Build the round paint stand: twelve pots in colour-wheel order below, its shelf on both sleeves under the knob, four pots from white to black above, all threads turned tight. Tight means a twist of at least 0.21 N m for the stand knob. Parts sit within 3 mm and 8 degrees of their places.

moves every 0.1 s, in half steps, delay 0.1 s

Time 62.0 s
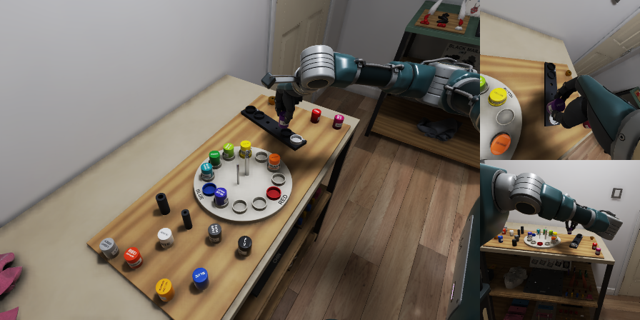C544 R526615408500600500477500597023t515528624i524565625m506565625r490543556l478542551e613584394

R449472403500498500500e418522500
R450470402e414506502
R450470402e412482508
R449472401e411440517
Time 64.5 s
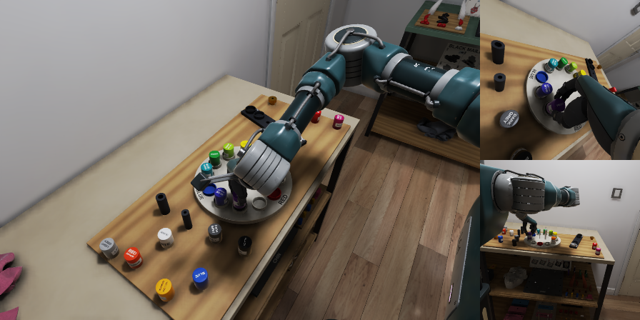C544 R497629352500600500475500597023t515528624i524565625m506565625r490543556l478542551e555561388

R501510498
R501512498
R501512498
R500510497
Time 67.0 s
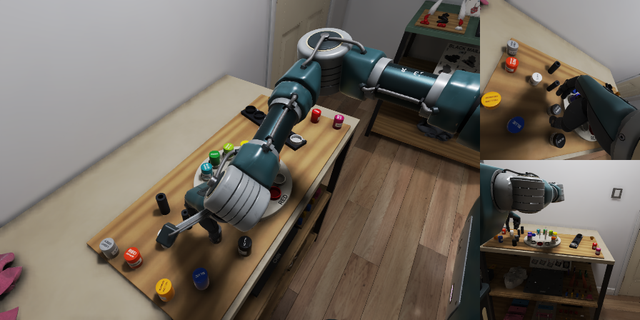C544 R476623324500600500439500579048t515515624i523578626m507578625r490540566l478539560e536557372

R445502420500464500500
R443504419500466500500
R445506423499470502500
R456512435499478502500
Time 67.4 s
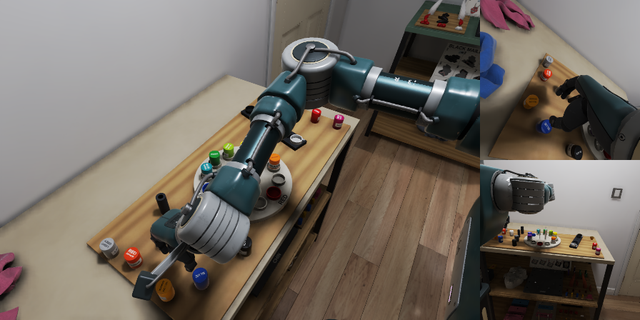C544 R464624308501600500422500562048t515515624i523578626m507578625r490540566l478539560e527558362

R468518452499488502500e482536464
R483524475e493546480
R496526492e502542494
R503520500e506534502
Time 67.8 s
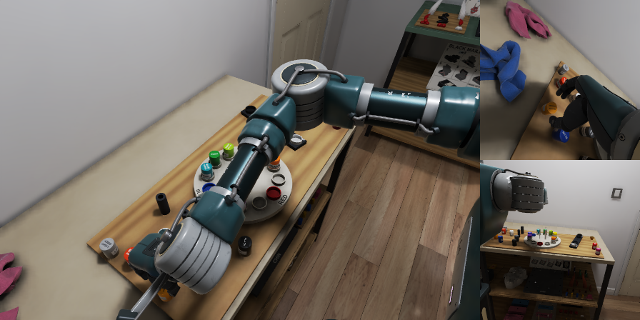C544 R460628301500600499418501558048t515515624i523578626m507578625r490540566l478539560e525565357

R503512500e504524501
Re503516500
hold
hold
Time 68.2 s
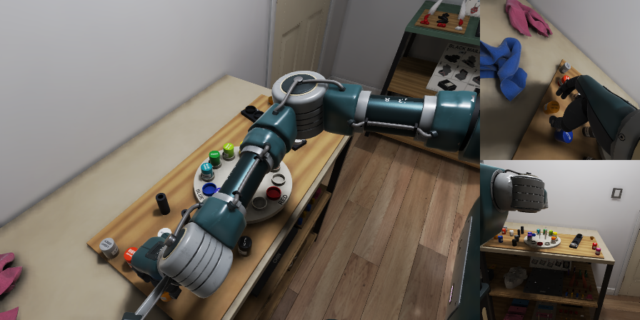C544 R460630301500600499418500558048t515515624i523578626m507578625r490540566l478539560e526569357

hold
hold
hold
R502500501
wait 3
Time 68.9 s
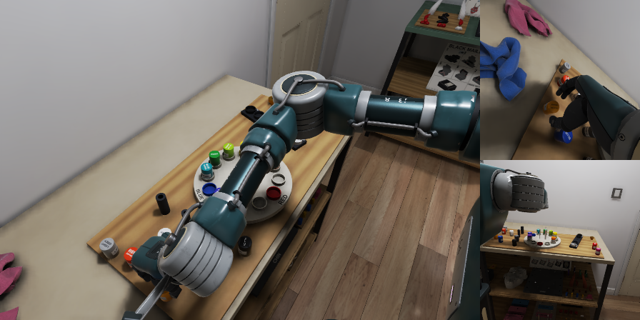C544 R460630302500600499418500558048t515515624i523578626m507578625r490540566l478539560e526569357

R501512498501498498500t500506500i500494500m500494500e504524498
R503526500t500511500i500489500m500489500e510544500
R502530501t500512500i500488500m500488500e510546497
R500526500t500510500i500488500m500488500e506534495
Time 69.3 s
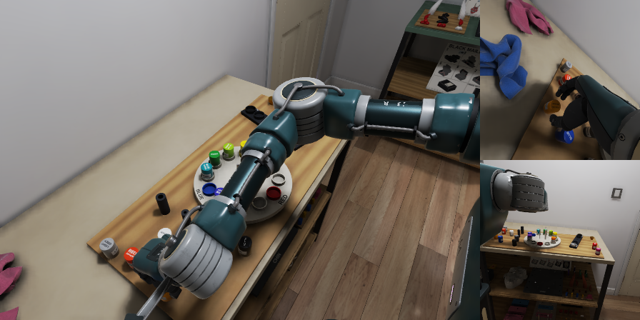C544 R460633302501600500418501557033t515523624i523570626m507570626r490540566l478539560e527575357

R501514498t500508500i500494500m500494500e506520499
R502506497t501503499i500497499m500498499
R502504497t502515496i499493497m499494497r500500498l501500498
Rt503524491i498487495m499489494r500500497
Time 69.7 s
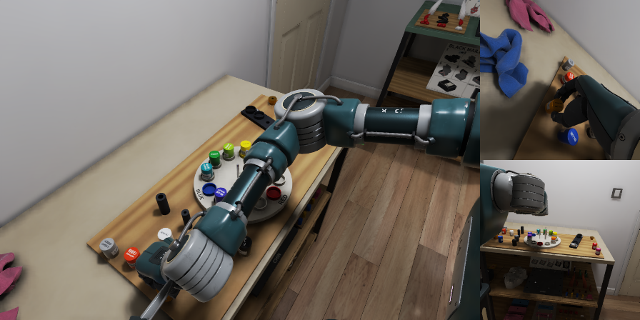C544 R460636302500600500418501557025t515526625i524566626m507565626r490540566l478539560e528578357

R502500497t503527490i498485495m499488494r500500497l501500497
R502490497t503528490i498484495m500487495r500500497
R503476500499500502500r500500497l501500498e504502505
R509458511i497484495r500500497l500500498
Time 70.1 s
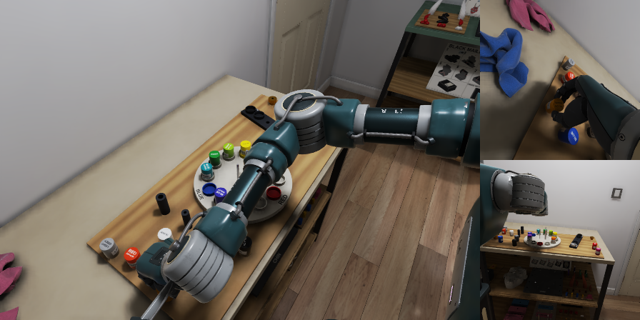C544 R460635302501600500418501557022t515527624i525565625m506564625r490540562l479539556e528578357

R517450527500502500500r500500497l500500498
R532448555500510500500
R547454579500518500500r500501497l500501498
R556460593500524500500t504525492i497486496m499489496l500501498e549484568
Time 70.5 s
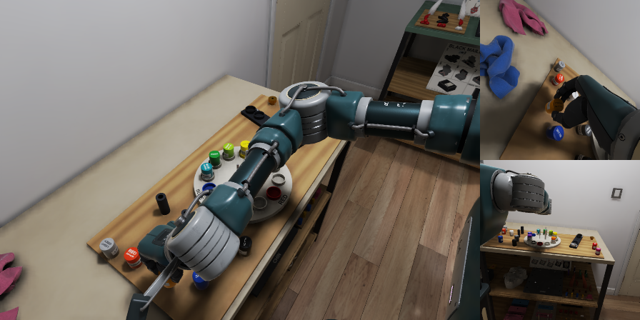C544 R464625310500600499421500561023t514527624i524565625m507564625r490540559l479540554e534575366

R556466596500526500500t504527490i497485495m499487495l500501498e553480566
R556468593501528498500r499501499l500501498e556482563
R556470593501532498500m499488495e556486556
R556470593501534498500r500502499l500501499e557484551
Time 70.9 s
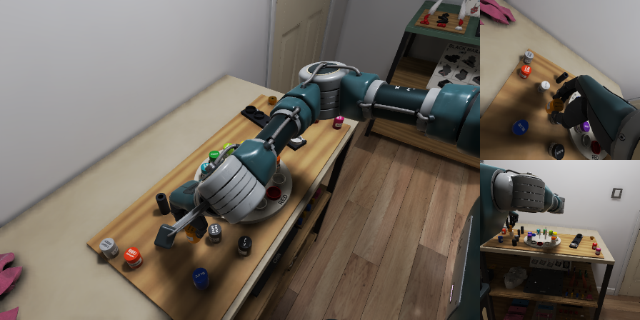C544 R476618330500600499433500575023t514527624i524565626m506564625r490541557l478541551e545571379

R555470594501534498500t504526491e557456551
R555470594501534498500e559438551
R555470595500534500500e565430547
R556470593500534500500e566446538
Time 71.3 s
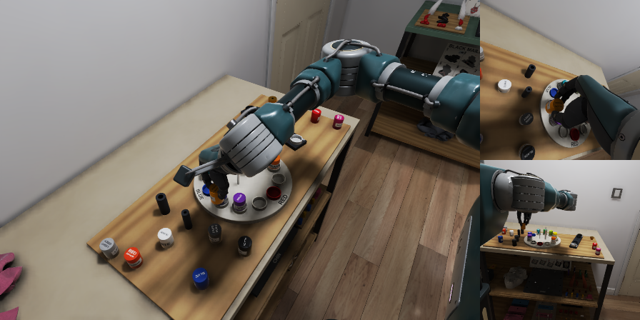C544 R487612350500600499454500589022t515527624i524565626m505564625r490543556l478542551e558561390

R556470593501534498500e568448535
R554470592500534497500
R553470593500532500500
R555472594500530500500
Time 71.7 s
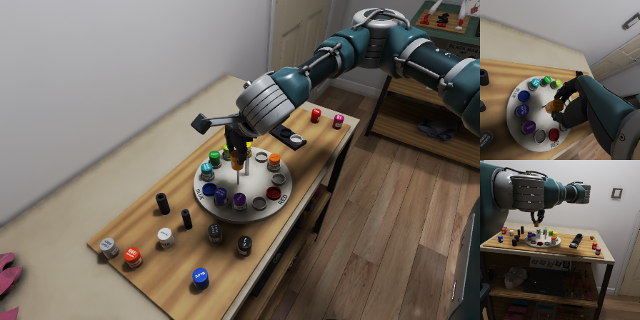C544 R499606370500600499476501597022t515527624i524565626m505564625r490543556l478542551e573553397

R558480594501528498500e577484519
R554504589501524498500e571492515
R547532581501520498500e566508511
R533568556e546528509
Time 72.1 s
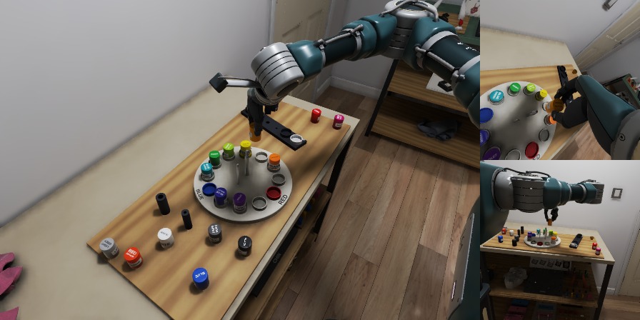C544 R510605390500600499495501600022t515527624i524565626m505564625r490543556l478542551e588552400

R519586531
R507584510
R503570500
R501548496t503525491m500489495
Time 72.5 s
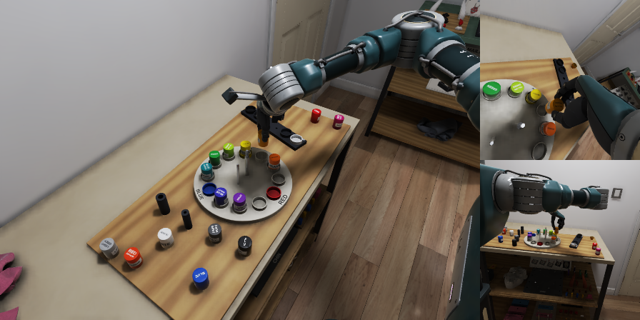C544 R514621396501600499498501600022t515527624i524565626m505564625r490543556l478542551e591560400

R501532496
R500518497
R500512497
Rt502523493i498486496m500490497
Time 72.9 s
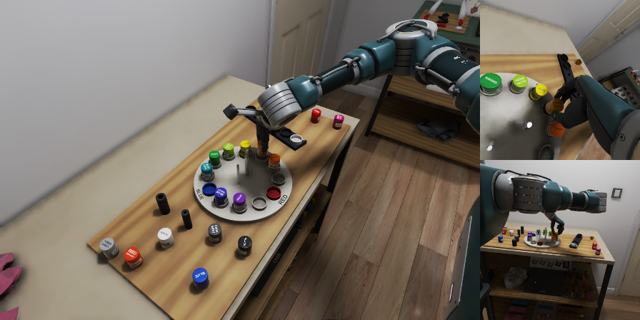C544 R514628396500600499498501600023t515527624i524565626m506563625r490543556l478542551e590562400

Rt502518494i498488496m501493497
Rt502518495
Rm500492497
Rt502519495
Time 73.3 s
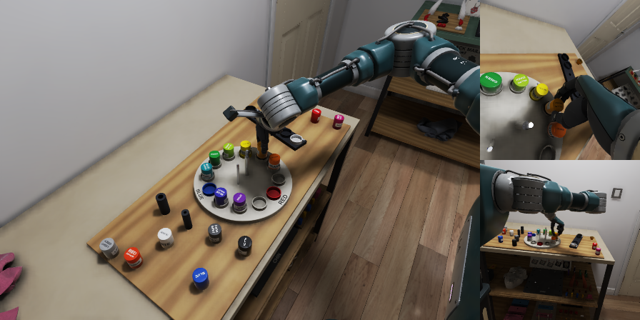C544 R513628396500600499498501600023t514526624i523565625m507564625r490543556l478542551e590562400

Rt503521494i499489497
hold
R500498497
hold
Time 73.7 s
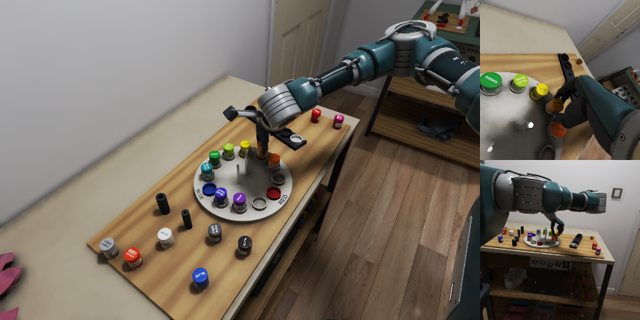C544 R513628396500600499498501600023t514527624i524565626m506564625r490543556l478542551e590562400

hold
R501500496502502501500
hold
R499504494
R500508497
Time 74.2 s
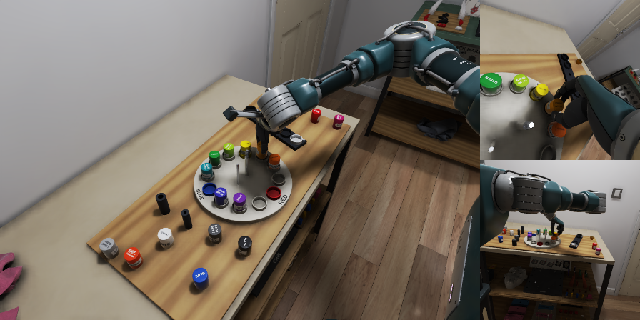C544 R513628396500600500499500600023t514527624i524565626m506564625r490543556l478542551e590563400

R500512497e496498499
R501512498
R500510497
R501510496
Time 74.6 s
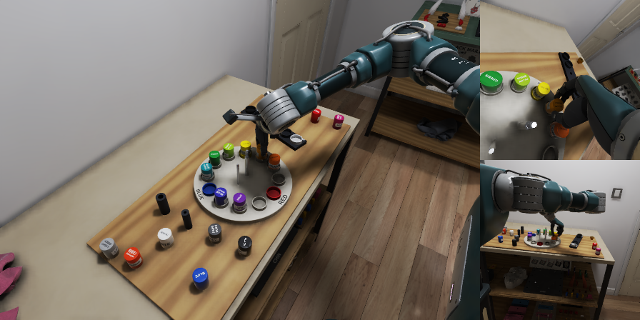C544 R513631396500600500499500600023t514527624i524565626m506564625r490543556l478542551e589563400

Rt503520494i498488496
hold
R501502498t503523493i497486496m500490496
Rt504525491i497485495m500489495
Rt503519495i498489497m500492497
Rt501506499i500497499m500498499
Rt500499500i501501500m500501500
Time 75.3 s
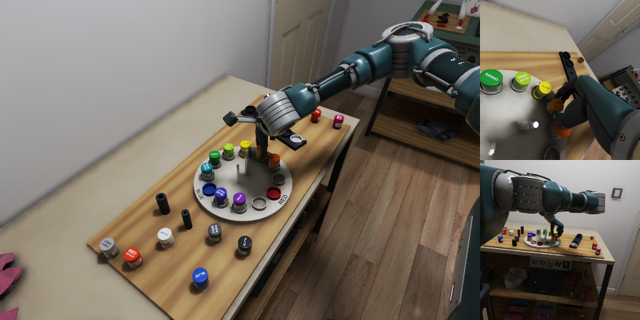C544 R513632396500600500499500600025t515526624i524566626m506565625r490543556l478542551e589563400

Rt500499500i500502500m500502500
R500500497t500498500i500502500m500502500
R500494497t500498500i500502500m500503500
R500484497t500494500i500506500m500507500r500499502l500499501
R502470497t500490500i500511500m500512500r500499504l500498504
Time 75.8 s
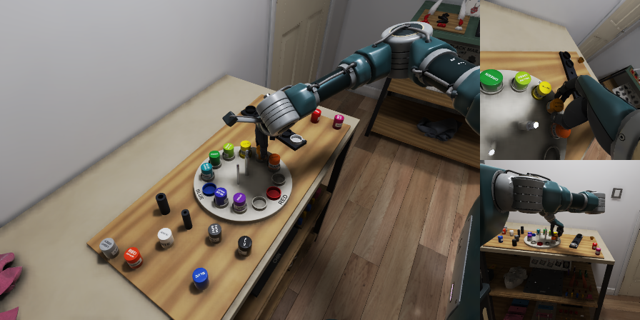C544 R513631396500600500499500600032t514523624i524569626m506569625r490542556l478542551e589563400

R507464500t501493500l501497504
R528468513r500499506l501499505
R552478531501498498500
R575488543r500499505l500500503
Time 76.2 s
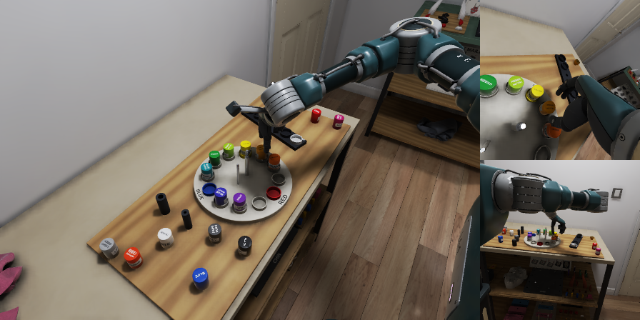C544 R518625399500600500498500600048t515516624i524579626m507579625r490541563l479539557e596560401

R587492551r500500502e604488497
R593496553r500500502l500500502e611486490
R591498552500498500500e612486483
R590500553
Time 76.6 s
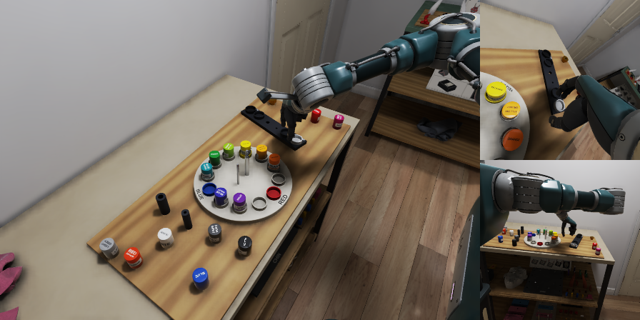C544 R537624410500600500497500600049t515515624i524579626m506579625r490541566l478539559e618558399

R590498553
R593498553500498500500
R593498553
R593498553
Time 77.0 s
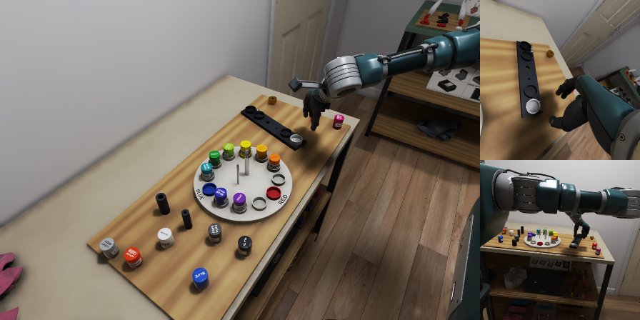C544 R556624422500600499496501600049t515515624i524579626m507579625r490541566l478539559e638557391

R590500553
R587502551
R580504546500498500500
R563510536
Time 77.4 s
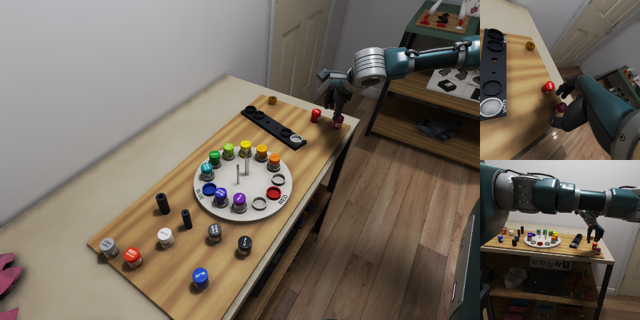C544 R573625433500600499495501600049t515515624i524579626m506579625r490541566l478539559e652555382

R544518525
R522524511
R508524503
R500518497
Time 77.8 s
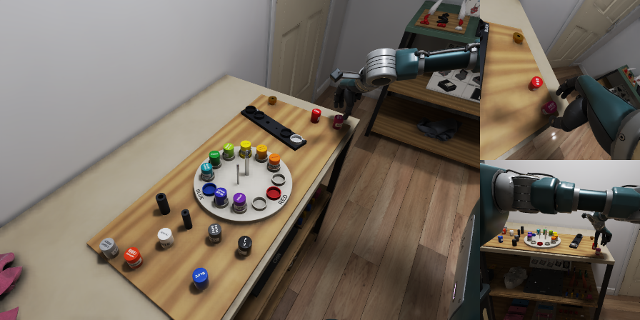C544 R579629436500600499495501600049t515515624i524579626m506579625r490541566l478539559e654554380

R500510497
hold
R500500497
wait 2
R500510497t500503500i499496500m500497500
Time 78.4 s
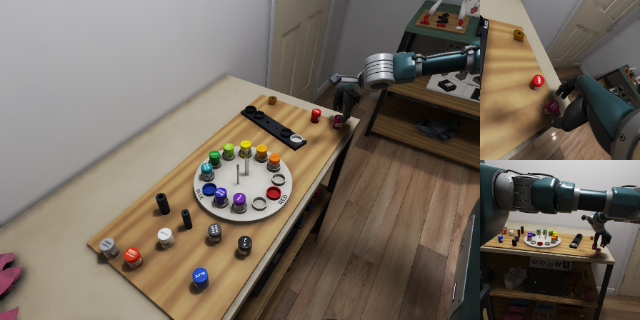C544 R579631436500600499495501600049t515515624i524579626m506579625r490541566l478539559e654555381

R498522496t500509500i499490500m500491500
R498528496t500512500i500487500m500488500
R500524497t500511500i500487500m500488500
R501514498t500510500i500493500m500495500
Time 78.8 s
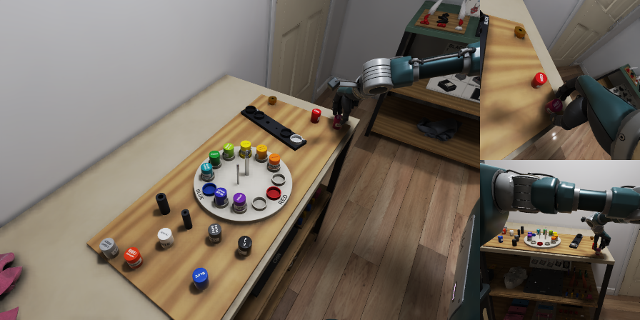C544 R579635436500600499495501600029t515525624i524568626m506569625r490541566l478539559e652555382

Rt500499500i500498499m500499500
R501502496t501510497i499494498m500496498r500500499l501500499
Rt502520493i498488496m499490496r500500497l501500497
R501500496t503528490i498485495m499487495
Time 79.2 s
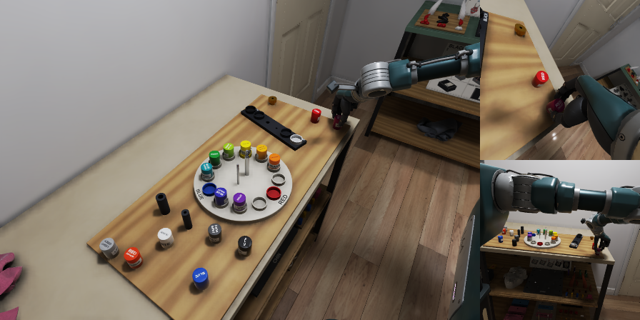C544 R579636436500600500495500600025t515527624i524565626m507566625r490541565l479539559e652555382

R501488496r499500497
R499476494t503527490i497484495m500487495r499500497l500500498
R487466483i497484495l500500498
R474464468500496500500r500500497l500501498e501504498
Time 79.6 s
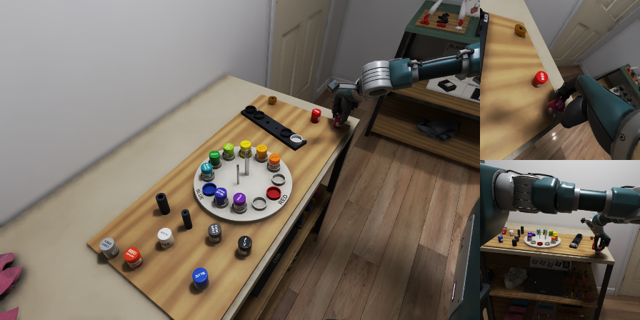C544 R579634436500600499495501600023t515528624i524565626m506565625r490540561l479540555e653555381

R454470444500490500500e494506505
R439476428500486500500r500501497l500501498e483504510
R431484418500482500500e474502518
R430490417500480500500e468504524
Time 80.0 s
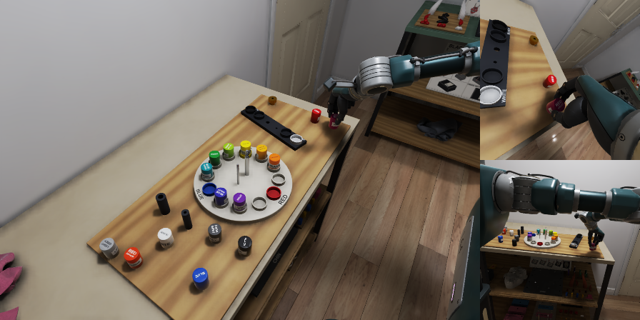C544 R569628424500600500488500599023t515528624i524565626m506565625r490541558l478541553e650556384

R431492415500478500500r500501498l500501498
R430490416500476500500
R431490415500474500500
R431492418500474500500
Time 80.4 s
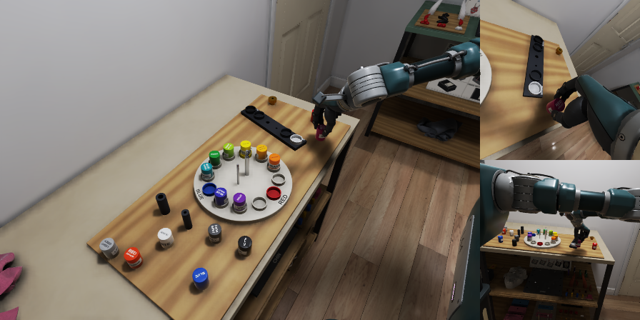C544 R554626407500600500472500596023t515528624i524565626m506565625r490542556l478542551e641557390

R431492418500474500500e440504531
R430490417500474500500e429498533
R431490415500474500500
R432492416500474500500
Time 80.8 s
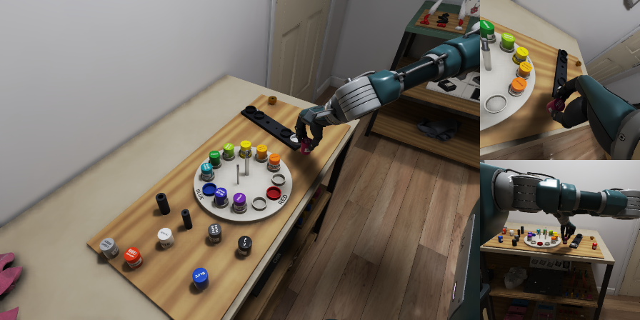C544 R540625391500600500454500589023t515528624i524565626m506565625r490542556l478542551e626558396

R431490415499474502500
R431490415499476502500
R431492415500478500500e402506515
R431492418500478500500e396504506
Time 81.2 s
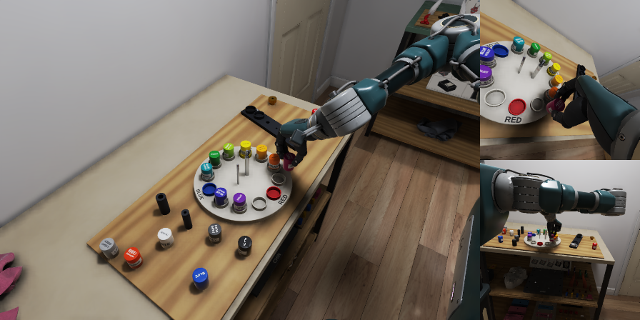C544 R526623374500600500439500579023t515528624i524565626m506565625r490542556l478542551e606560400

R435492420500480500500e398500500
R439496424499484502500e405502495
R450506439500490500500e420510491
R463514456500494500500e441516489
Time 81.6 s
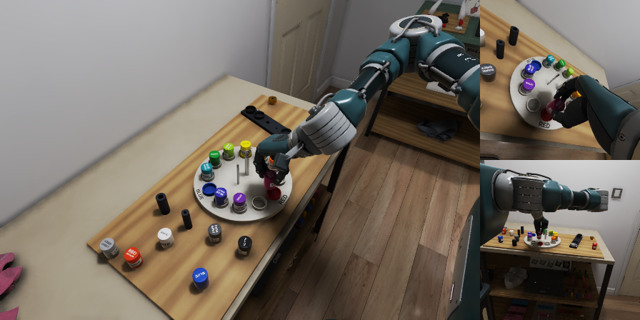C544 R513622358500600500429500571023t515528624i524565626m506565625r490542556l478542551e585561399

R482520474
R495524489
R501518498
R501512498
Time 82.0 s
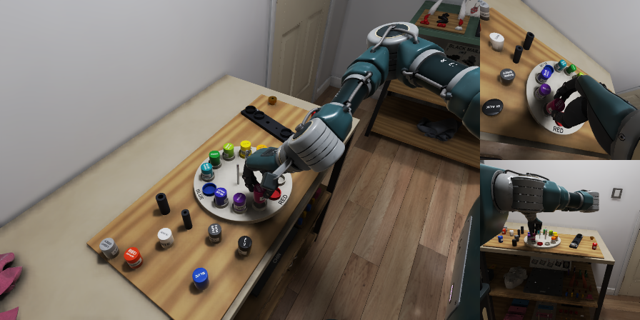C544 R509627354500600500428500570023t515528624i524565626m506565625r490542556l478542551e581564398

hold
hold
hold
R501502498
R501506498
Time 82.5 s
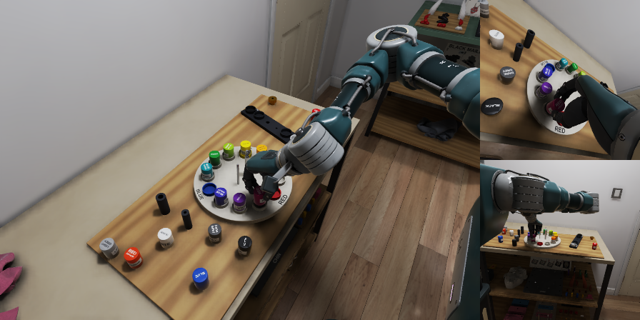C544 R509628354500600500428500570023t515528624i524565626m506565625r490542556l478542551e581564398

R501510498
R501510498
R501510498
R501512498
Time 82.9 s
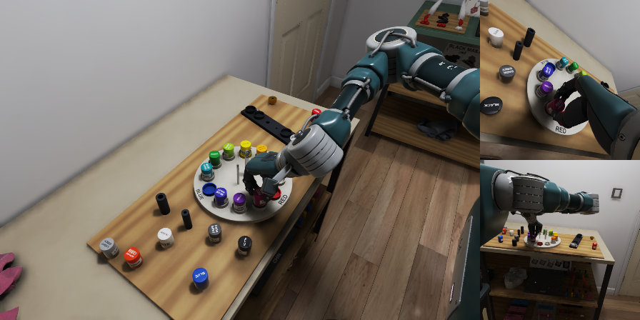C544 R509630354500600500428500570023t515528624i524565626m506565625r490542556l478542551e581566398

R500512497
R501510496
hold
hold
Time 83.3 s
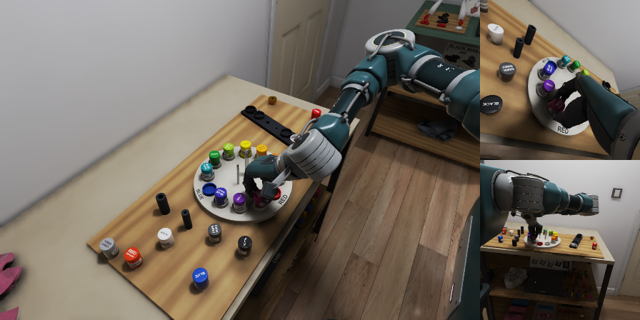C544 R509632354500600500428500570023t515528624i524565626m506565625r490542556l478542551e581567398

hold
R500502497500498500500t502519494i498488496m500491496r500501500
Rt501506499i499496499m500497499
Rt500499500i500501500m500501500r500499500
R501500498t500499500i500502500r500499500
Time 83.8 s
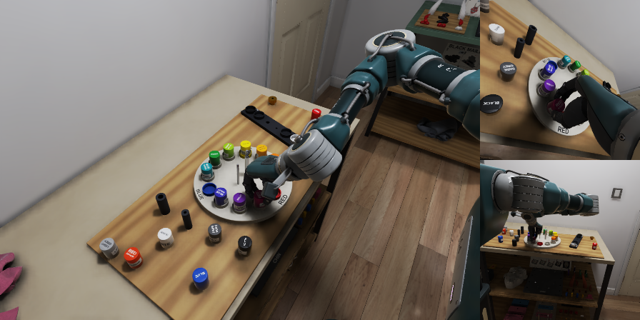C544 R509632354500600500428500569024t515527624i524565626m506566625r490543556l478542551e581567398

R501494498t500499500i500502500m500502500
R501486498t500498500i500502500m500502500
R500474497t500495500i500507500m500506500r500500502l500499501
R498464493500498500500t500490500i499511500m500511500r500500504l500498504e499476502
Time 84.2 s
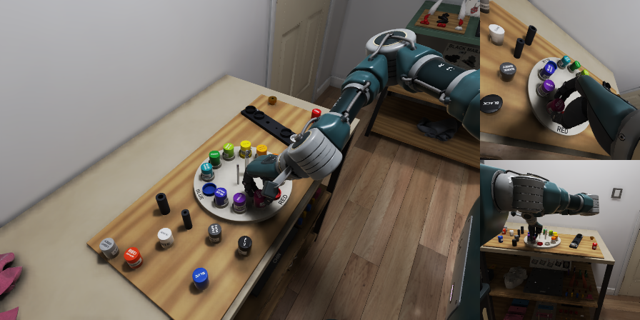C544 R509630354500600500428500569029t515524624i525568626m506568625r490542556l478542551e582566398

R484462474500494500500m500509500r500499503l501497504e477474498
R468464452500490500500r500499506l501499505
R451478427500480500500t500498500
R442488413500472500500r500500504l500500503
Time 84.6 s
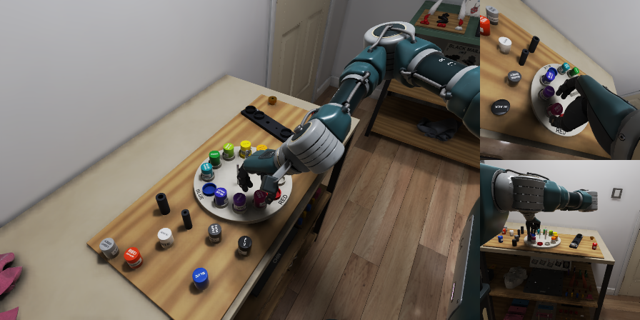C544 R505623348500600499424500565048t515515624i524578626m506578625r490540562l479539556e572562396

R440498406500466500500r500500502e418500467
R440500406500464500500r500500502l500500502e419498461
R438500408500462500500e425500457
R438502408500464500500e430506456
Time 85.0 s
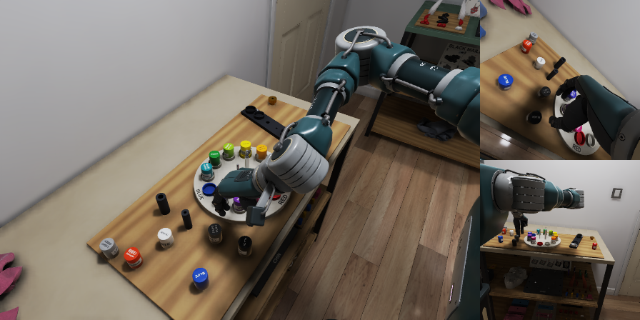C544 R492623329501600500411501545049t515515624i524578626m506578625r490540565l478539559e555562388

R442504410500466500500e434504454
R445506416499472502500e438506450
R455512430499480502500e450510456
R468520449499488502500
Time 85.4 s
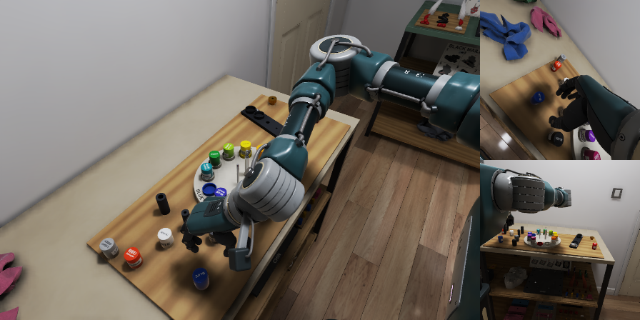C544 R480624312501600500403501524049t515515624i524579626m506578625r490540566l478539559e542563378

R484526474
R494524491
R501518498
R501512498
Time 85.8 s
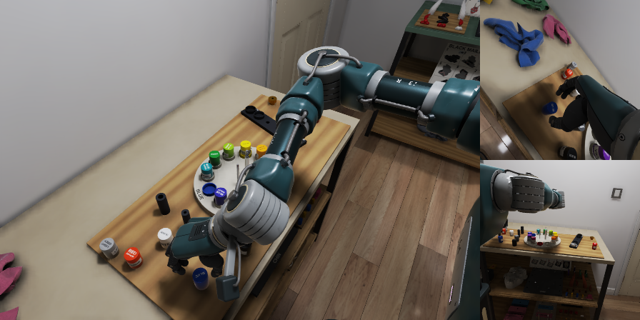C544 R477629307500600499402501521049t515515624i524579626m506578625r490540566l478539559e540567376

R501506498
hold
hold
hold
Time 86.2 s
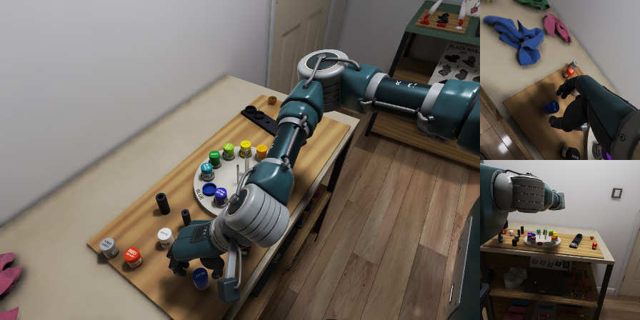C544 R477630307500600499402500521049t515515624i524579626m506578625r490540566l478539559e540567376

R501514498t500506500i500494500m500495500
R501526498t500511500i500488500m500489500
R501532498t500512500i500487500m500488500
R500526497t500511500i500488500m500488500
R501516496t500509500m500495500
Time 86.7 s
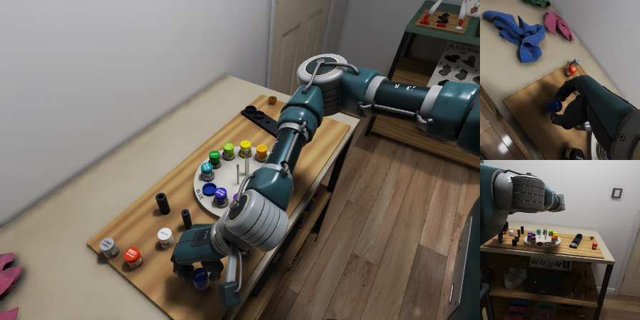C544 R477635307500600499402500521027t515525624i524567626m506567625r490540566l478539559e540571375

R502506497t500503499i500496499m500499499
Rt502514495i499492497m500494497r500500498l501500498
Rt503524491i498487495m499489495r500500497
Rt503527490i497486495m499488495l501500497
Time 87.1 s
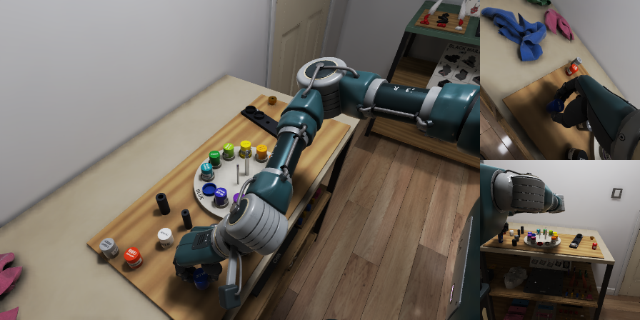C544 R477636307500600499402500521024t515527624i525564626m506566625r490540565l479539558e541571375

R502490497t503527490i497485495m499487495r500500497e497486500
R501476498500498500500r500500497l501500498
R498456506t503523492i498486495m500488496r500500497l500500498
R499446522t502518495i498489497m500491497r500500497l500500498
